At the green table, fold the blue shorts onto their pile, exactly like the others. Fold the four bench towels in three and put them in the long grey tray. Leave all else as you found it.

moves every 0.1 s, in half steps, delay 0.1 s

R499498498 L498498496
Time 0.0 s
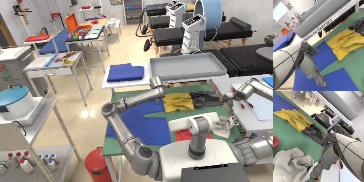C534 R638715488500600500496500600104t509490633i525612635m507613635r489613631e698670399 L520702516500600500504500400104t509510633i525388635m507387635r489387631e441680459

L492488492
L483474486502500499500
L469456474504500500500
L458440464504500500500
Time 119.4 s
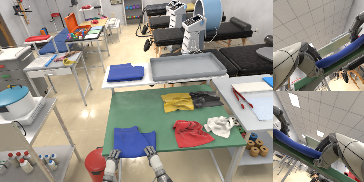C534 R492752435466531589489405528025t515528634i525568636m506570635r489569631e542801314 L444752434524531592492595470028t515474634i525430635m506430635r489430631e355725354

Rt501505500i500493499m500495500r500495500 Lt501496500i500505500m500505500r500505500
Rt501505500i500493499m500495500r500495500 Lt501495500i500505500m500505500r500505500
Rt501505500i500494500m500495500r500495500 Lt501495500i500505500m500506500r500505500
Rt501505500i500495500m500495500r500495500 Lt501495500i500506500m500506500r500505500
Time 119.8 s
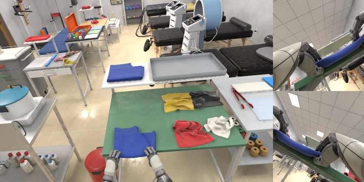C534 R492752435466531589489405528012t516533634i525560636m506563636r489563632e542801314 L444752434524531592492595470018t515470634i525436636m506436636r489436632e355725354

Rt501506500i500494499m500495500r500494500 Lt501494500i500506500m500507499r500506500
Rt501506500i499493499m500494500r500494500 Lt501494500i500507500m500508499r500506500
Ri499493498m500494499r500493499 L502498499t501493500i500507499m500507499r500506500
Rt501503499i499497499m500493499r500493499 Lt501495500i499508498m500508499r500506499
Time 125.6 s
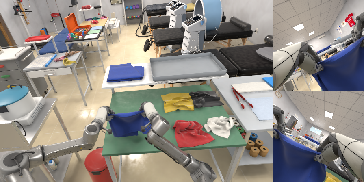C534 R490679460467570564487430570003t516537635i525556636m510556636r488552631e563723375 L443679459526570567494570429004t516465635i525446636m504445637r489450630e357651357

R503454497t506542480e500456500 L501452497t506457480e503460503
R501454497t506542480e500456500 L501454497t506457480e504460505
R501452497t506542480e498454501 L501452497t506457480e504458505
R501454497t506542480e498456501 L501454497t506457480e504460505
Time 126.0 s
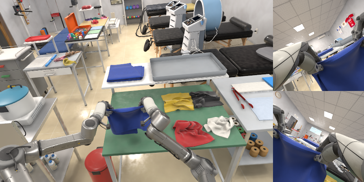C534 R490670460467570564487430570003t516537635i525556636m510556636r488552631e563714375 L443670459526570567494570429004t516465635i525446636m504445637r489450630e357641356

R503456497t506542480e500458500 L503456497t506457480e504462505
R503458497t506542480e500458500 L503456497t506457480e504462505
R501456497t506542480e500458500 L501456497t506457480e502462505
R501454497t506542480e498456501 L501452497t506457480e502460504
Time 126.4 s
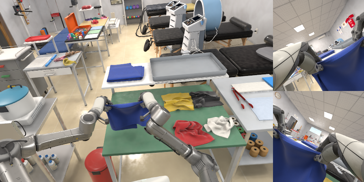C534 R490661460467570564487430570003t516537635i525556636m510556636r488552631e563705375 L443661459526570567494570429004t516465635i525446636m504445637r489450630e357632357

R501454497t506542480e498456501 L501454497t506457480e503460503
R503456497t506542480e498458501 L501456497t506457480e504462505
R503454497t506542480e498458501 L501456497t506457480e503462503
R501454497t506542480e498456501 L503454497t506457480e503460503
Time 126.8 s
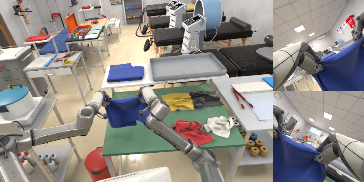C534 R490652460467570564487430570003t516537635i525556636m510556636r488552631e563696375 L443652459526570567494570429004t516465635i525446636m504445637r489450630e357624357

R501454497t506542480e498454501 L502452495t506457480e503460503
R503454497t506542480e500456500 L500452496t506457480e503460503
R503456497t506542480e500458500 L501456497t506457480e504462505
R503456497t506542480e500458500 L501458497t506457480e504462505
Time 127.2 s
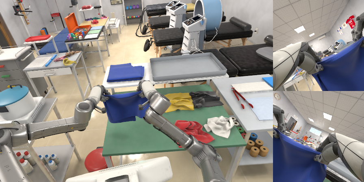C534 R490643460467570564487430570003t516537635i525556636m510556636r488552631e563687375 L443643459526570567494570429004t516465635i525446636m504445637r489450630e357614356

R501456497t506542480e498456501 L503456497t506457480e504460505
R501452497t506542480e498454501 L501452497t506457480e504460505
R503452497t506542480e498454501 L503452497t506457480e504458505
R503452497t506542480e500454500 L501452497t506457480e504458505
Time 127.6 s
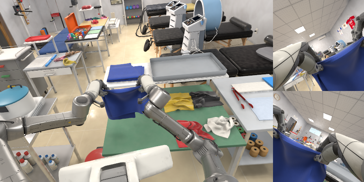C534 R490634460467570564487430570003t516537635i525556636m510556636r488552631e563678375 L443634459526570567494570429004t516465635i525446636m504445637r489450630e357605356

R503454497t506542480e500454500 L503452497t506457480e504458505
R501454497t506542480e498454501 L501452497t506457480e504458505
R501454497t506542480e498456501 L503454497t506457480e504460505
R503454497t506542480e498456501 L501454497t506457480e504460505
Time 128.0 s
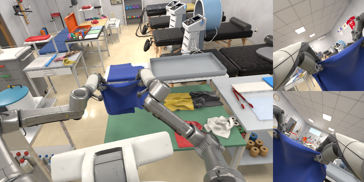C534 R490624460467570564487430570003t516537635i525556636m510556636r488552631e563668375 L443624459526570567494570429004t516465635i525446636m504445637r489450630e357595357

R503456497t506542480e500458500 L500456496t506457480e502462505
R503462497t506542480e499460498 L500460496t506457480e502464505
R503468497t506542480e500466496 L503468497t506457480e503470507
R501476497t506542480e499474498 L503476497t506457480e505478506
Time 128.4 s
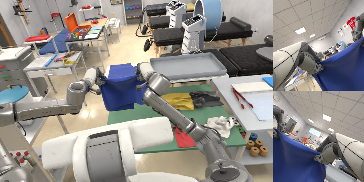C534 R490617460467570564487430570003t516537635i525556636m510556636r488552631e564660374 L443617459526570567494570429004t516465635i525446636m504445637r489450630e357587357

R501484497t506542480e498484501 L501482497t506457480e504488505
R503490497t506542480e499492503 L501488497t506457480e503496503
R503492497t506542480 Lt506457480e504500505
Rt506542480 Lt506457480
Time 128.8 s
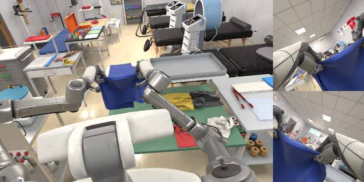C534 R490615460467570564487430570003t516537635i525556636m510556636r488552631e564658374 L443615459526570567494570429004t516465635i525446636m504445637r489450630e357585357

Rt506542480 Lt506457480
Rt506542480 Lt506457480
Rt506542480 Lt506457480
Rt506542480 Lt506457480
Rt506542480 Lt506457480
Rt506542480 Lt506457480
Rt506542480 Lt506457480
Rt506542480 Lt506457480
Rt506542480 Lt506457480
Rt506542480 Lt506457480
Rt506542480 Lt506457480
R502496499t506542480 L502496499t506457480
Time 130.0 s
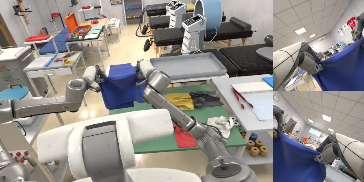C534 R490615460467570564487430570003t516537635i525556636m510556636r488552631e564658374 L443615459526570567494570429004t516465635i525446636m504445637r489450630e357585357

R502490504t506542480 L502490504t506457480
R502484510t506542480 L500484511t506457480
R502476519t506542480 L499476518t506457480
R502472525t506542480 L499472522t506457480
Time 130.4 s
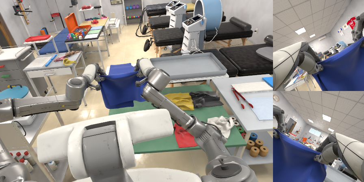C534 R490612463467570564486430570003t516537635i525556636m510556636r488552631e563656376 L443612462526570566494570429004t516465635i525446636m504445637r489450630e358584357

R501470526t506542480 L500470524t506457480
R501470526t506542480 L500470524t506457480
R501470526t506542480 L500470524502498499500t506457480e516486512
R502470523t506542480 L502472523t506457480
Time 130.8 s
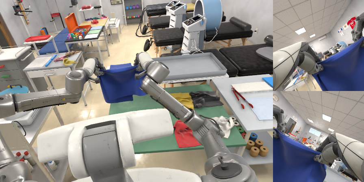C534 R490606469467570564486430570003t516537635i525556636m510556636r488552631e561650380 L443607468526570567494570429004t516465635i525446636m504445637r489450630e360581359

R503478516t506542480 L501476517t506457480
R502484510t506542480 L500482511t506457480
R502490504t506542480 L502488504t506457480
Rt506542480 Lt506457480
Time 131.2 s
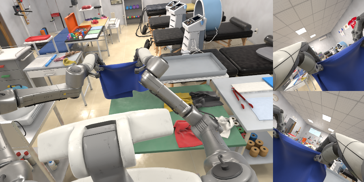C534 R490604473467570564486430570003t516537635i525556636m510556636r488552631e560646382 L443604472526570567495570429004t516465635i525446636m504445637r489450630e362580360

Rt506542480 Lt506457480
Rt506542480 Lt506457480
Rt506542480 Lt506457480
Rt506542480 Lt506457480
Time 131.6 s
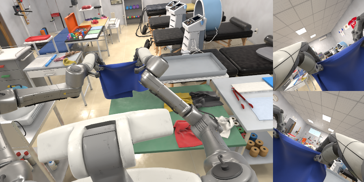C534 R490603473467570564487430570003t516537635i525556636m510556636r488552631e560646382 L442603472526570567495570429004t516465635i525446636m504445637r489450630e362580360

R502496495t506542480 L502496495t506457480
Rt506542480 Lt506457480
Rt506542480 Lt506457480
Rt506542480 Lt506457480
